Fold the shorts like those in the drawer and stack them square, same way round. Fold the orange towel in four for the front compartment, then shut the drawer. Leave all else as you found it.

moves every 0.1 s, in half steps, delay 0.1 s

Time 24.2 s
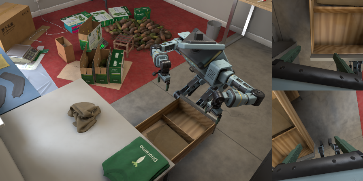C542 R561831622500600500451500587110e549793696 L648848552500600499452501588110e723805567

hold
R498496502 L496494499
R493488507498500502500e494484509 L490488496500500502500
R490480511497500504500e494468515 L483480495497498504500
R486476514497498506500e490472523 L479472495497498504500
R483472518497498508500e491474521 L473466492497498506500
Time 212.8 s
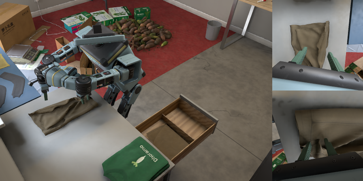C542 R409846589501600500443501418044e342779627 L347803556487599494456500590070e426751532

hold
R500500500500500500460
R500500500500500500460
R500500500500500500460
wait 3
R500500500500500500460
R500500500500500500490
R500500500500500500494
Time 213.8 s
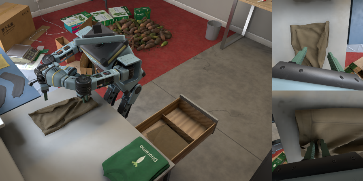C542 R409845589501600500443501418013e342779627 L347803556487599494456500590070e426751532

R500500500500500500492
R500500500500500500492
hold
R500500500500500500495
hold
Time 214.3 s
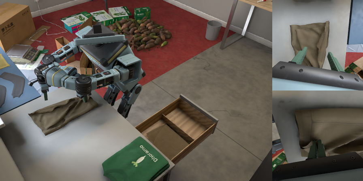C542 R409845589501600500443501418005e342779627 L347803556487599494456500590070e426751532

hold
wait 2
R500496502500496500500
R499492504500492500500
R499486506500490498500
R501484506500488498500
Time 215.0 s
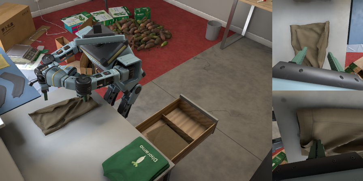C542 R409844590501600501446501416003e342779627 L347803556487599494456500590070e426751532

R501480508502486498500
R500476510503482496500
R500472512503478496500
R500472514503476496500e491476505
R499480518503474494500e488480510
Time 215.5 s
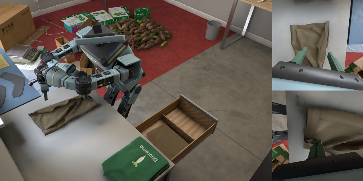C542 R409838593504600502460504408003e340775628 L347803556487599494456500590070e426751532

R498490524503470492500
R498496528503466492500
R497498530504466490500
R497500530504466490500
R498502528503466492500
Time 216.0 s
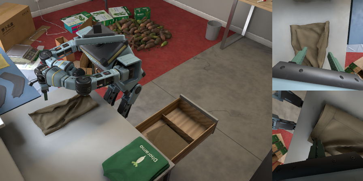C542 R408836599510599507488508401003e337773633 L347803556487599494456500590070e426751532

R498506526503466492500
R500512524502468490500
R501518520502470490500
R501522518501470492500
R500522514499474492500
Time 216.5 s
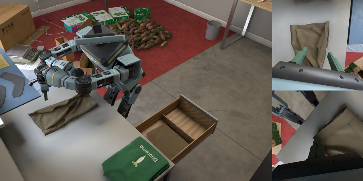C542 R408839606515598513519510402003e334776638 L347803556487599494456500590070e426751532

R500520512499476492500
R500516512501480494500
R500514510501484496500
R501512506499488496500
R501508506499490496500
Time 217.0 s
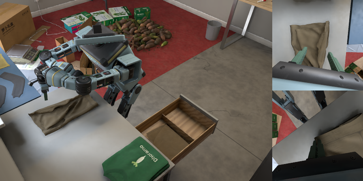C542 R408843609518597516538508408003e333779640 L347803556487599494456500590070e426751532

R499504504500494498500
Re501494496
hold
hold
L503510505500498500474
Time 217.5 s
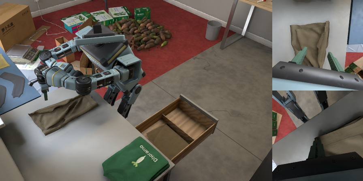C542 R408844610519597516541507409003e333779641 L347803556487599494456500590070e426751532

L507522509500496498500
L512534514500492498500
L513542518502490498500
L519552523502490498500e503520494
L520562526500488498500e503522496
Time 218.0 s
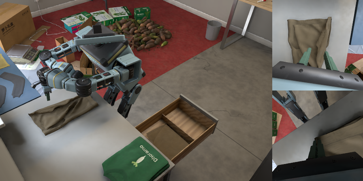C542 R408844610519597516541507409003e333779641 L350811559489599494450500587044e426755531

L522564528500486498500
L522566528500486498500
L522564528500488498500
L522564528502488498500
L517562521
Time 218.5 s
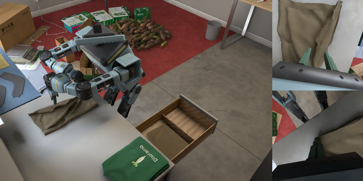C542 R408844610519597516541507409003e333779641 L356828567491599493441500580044e426763531

L510562512500496500500e497528506
L503556505500498500500
L500544502
L502534502
L500524500
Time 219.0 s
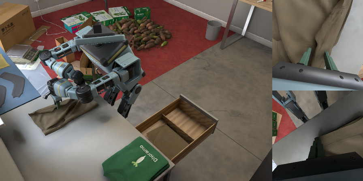C542 R408844610519597516541507409003e333779641 L358843569492599494438500579044e425771532

L500514500
hold
hold
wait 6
L500502500
L500504500
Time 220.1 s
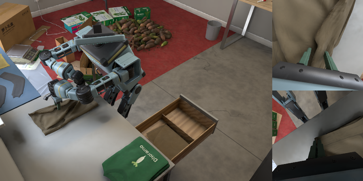C542 R408844610519597516541507409003e333779641 L358845569492599494438500579044e425773533

hold
hold
hold
L500500500500500500497
L500500500500500500496
L500500500500500500497
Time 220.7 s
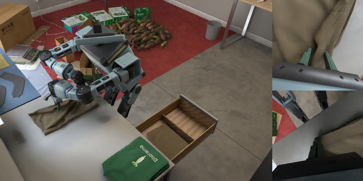C542 R408844610519597516541507409003e333779641 L358846569492599494438500579041e425773533

hold
L500500500500500500497
hold
L500500500500498500497
hold
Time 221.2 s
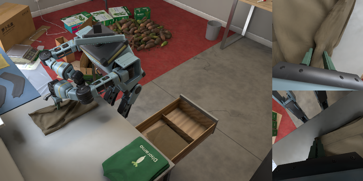C542 R408844610519597516541507409003e333779641 L358846569492599494438500579035e425773533

L500500500500500500497
hold
L500502500500500500497
hold
L500500500500500500497
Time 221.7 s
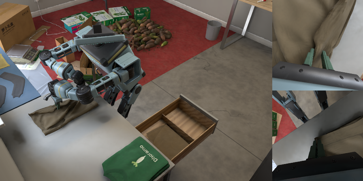C542 R408844610519597516541507409003e333779641 L358846569492599494438500578026e425773533

hold
L500500500500500500497
hold
L500500498500500500497
hold
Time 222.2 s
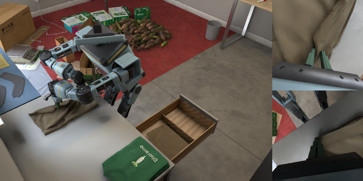C542 R408844610519597516541507409003e333779641 L358846569492599494438500578020e425773533

L500500500500500500497
hold
L500500500500500500497
hold
L500500500500500500497
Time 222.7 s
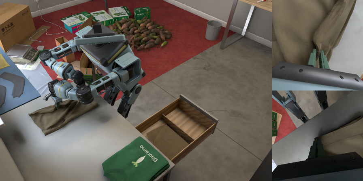C542 R408844610519597516541507409003e333779641 L358846569491599494438500578012e425773533

hold
L500500500500500500497
hold
hold
hold
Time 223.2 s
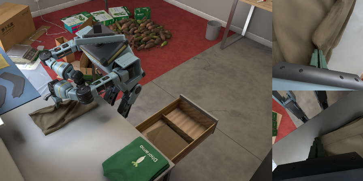C542 R408844610519597516541507409003e333779641 L358846569491599494438500578003e425773533

hold
L500502500500500500496
hold
hold
L500500500500500498508
hold
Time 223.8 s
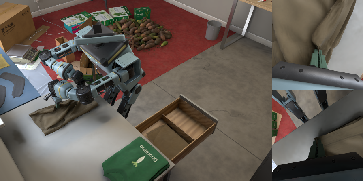C542 R408844610519597516541507409003e333779641 L358846569491599494438500578003e425773533

hold
hold
hold
hold
L500502500500500500490
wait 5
L500490502
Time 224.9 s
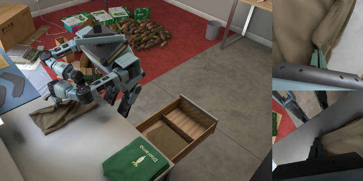C542 R408844610519597516541507409003e333779641 L358846569492600494438500578003e425773533

L497476504
L493464507
L490460511
L485464518500502500500e486476514
L480474525
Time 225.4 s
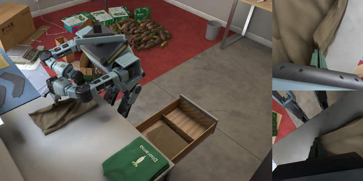C542 R408844610519597516541507409003e333779641 L356838571492600494438500578003e424770533

L475486532500504500500
L470496536500504500500
L470512534500504502500
L475524530500504502500
L480532525
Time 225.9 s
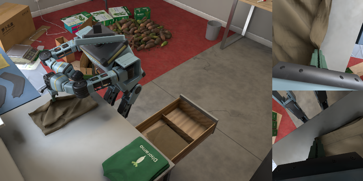C542 R408844610519597516541507409003e333779641 L349837579492599494441500580003e418769542

L482532521500502500500
L487528516
L492520511500502502500
L495510505
hold
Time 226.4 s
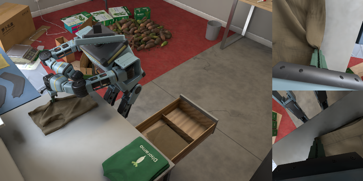C542 R408844610519597516541507409003e333779641 L346844584491599494442500582003e415774549

hold
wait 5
R500500502496500497500 L498500500
R500498502491498492500 L496498501
R500496502485498490500 L495496503
R497494504482500487500 L493494503500502500500
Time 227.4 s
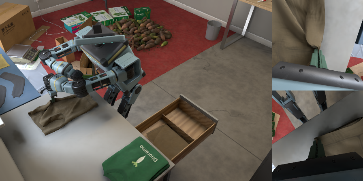C542 R408844610522597512541502409003e332779643 L345844584491599494442500582003e415774549

R497494506476500484500 L491494503498502500500
R497494506475500482500 L491494505498502500500
R497498506473498481500 L493496505
R497502506473498481500 L493500503500502500500
R497504506473500481500 L491504503
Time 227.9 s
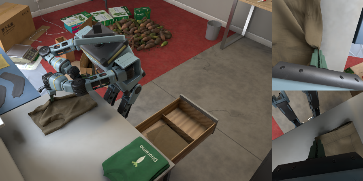C542 R407843611536593491540476412003e327782660 L344843585492599493443501582003e414773552

R497508508472500483500 L491508505500502500500
R499510508472498485500 L493510505
R501510506476498488500 L495510503
R499508504482500489500 L496508501
R500504502487500492500 L496504499500502500500
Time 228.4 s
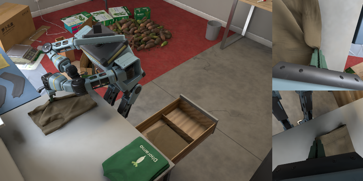C542 R407845613548583470536451421003e326787681 L342845586492599493444501583003e413775554

L496502499
R500502500498500500500
L498502500500500502500
hold
hold
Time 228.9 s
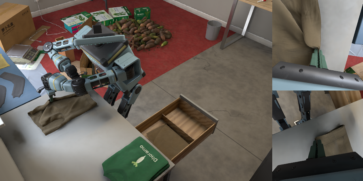C542 R407845613550580466535446423003e327787686 L342845586492599493445501584003e413775555

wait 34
R502500500502500500515 L498500500500500500519
hold
hold
R498500500500500500500
hold
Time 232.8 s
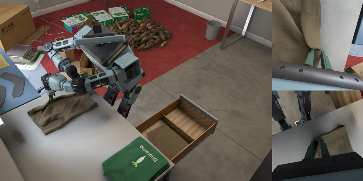C542 R407845613550580467535446423018e327788686 L342845586492599493445501584022e413775555

hold
hold
hold
hold
hold
R500498500502500500540 L500498500500500500536
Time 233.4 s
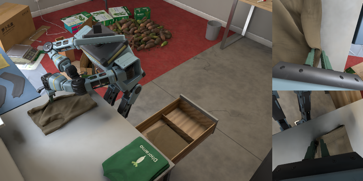C542 R407845613550580467535446423018e327787686 L342845586492599493445501584022e413775555

R498494500504500501500 L500492500
R496490499506500501500 L500488500e498486500
R496486501508500503500 L500486500
R494484501510500504500 L500484500
R493484503510498504500 L502484500
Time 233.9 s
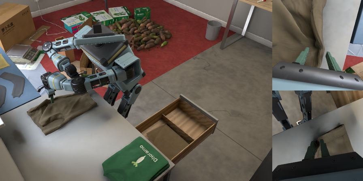C542 R406843613549582471535451420023e326785684 L342842586492599493445501584058e413773555

R493482503512498504500 L500480498
R491478503514500504500 L500476498
R484474499514504504500e493468479 L505472493500504500500
R476472498515508506500 L510468487498510500500
R466470495517514507500 L516462474498518498500
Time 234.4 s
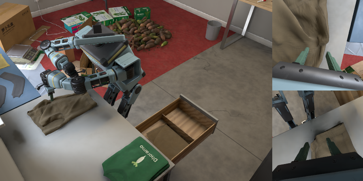C542 R403837614545587480536462415058e324779679 L342836585492599494447501585058e413770553

R457468493519520509500 L520458467500524498500
R447466491519526509500 L525456457500528498500
R443464489519530509500 L530454454498530498500e526466450
R441464489519530509500 L530454452499532496500e530464452
R441464489518528511500 L530452452499532496500
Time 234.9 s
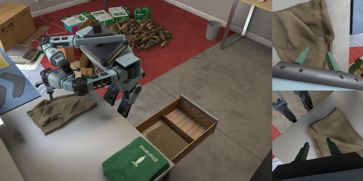C542 R389828611534593487518480404058e323770679 L349824575492600494468503595058e418763542

R441464489518530511500 L530452452499532496500
R443466489519530509500 L530454452499532496500
R443466489519530509500 L530454452499532496500
R441466487517528511500e502464488 L532456452500532498500
R442466481513528510500 L535462449500532498500
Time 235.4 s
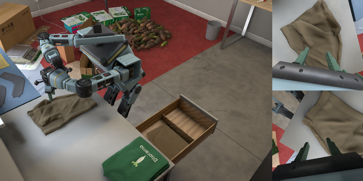C542 R374818608523597495492497400058e322761678 L357812562494600495498505600058e427756530

R446468473511528508500 L535470447501532496500
R447470467507528507500 L537478447501532496500e538486466
R447472465505528509500 L537480445500532498500
R447472463503528509500 L539482444500532498500
R447472463503528509500e503478480 L539482444501532496500
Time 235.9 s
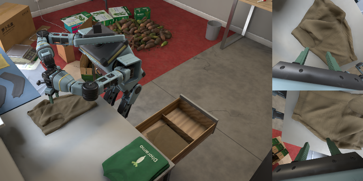C542 R359810601514599498466503406058e323754674 L367805548495600497528504596058e438752520

R447472463503528507500e506474477 L539484444501532496500e545492471
R449472464503528507500 L537484447501532496500
R453470464503526509500 L534480451500530498500
R456480469503524507500 L534490453503526496500
R458478471503522507500 L529484456502524498500
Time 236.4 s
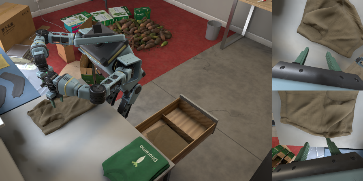C542 R345803591507600498443503418058e324749668 L377800534498600499554502584058e450751512

R462480474503520507500 L527486460500522498500
R467482477501518506500 L526488466500520498500
R471484479501516504500 L523490469500518498500
R475486482501514504500 L519492473500516500500
R478488484501512504500 L516492476500514500500
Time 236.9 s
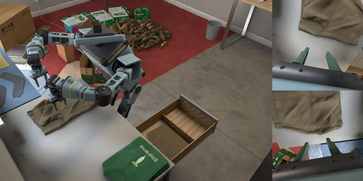C542 R336798585503600500430502429058e326746662 L384797524499600500569500572058e458751508

R482490487502510502500 L513494482500512498500
R485492490500508502500e504490490 L510494485500508498500
R491494494e503490496 L506498491500504500500
R496498497
hold
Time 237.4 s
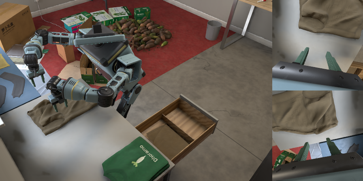C542 R332796582500600500425500434058e327744659 L387796520500600500575500566058e461751507

L500500500
hold
B498504500
B495510500
B492518499
B489524499
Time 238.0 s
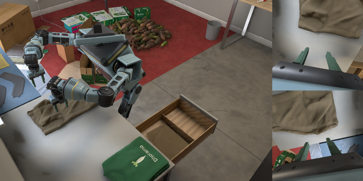C542 R333796581501600500425500434058e328744658 L388796519500600500575500566058e463751506

B487529499
B486532499
B485533499
B485533499
B486531499
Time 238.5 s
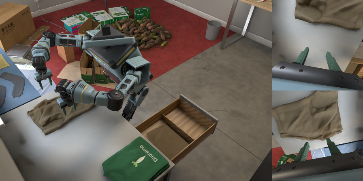C542 R349796575500600500425500434058e344744652 L403796512500600500575500566058e478751499

B488527499
B490522500
B493516500
B496508500
hold
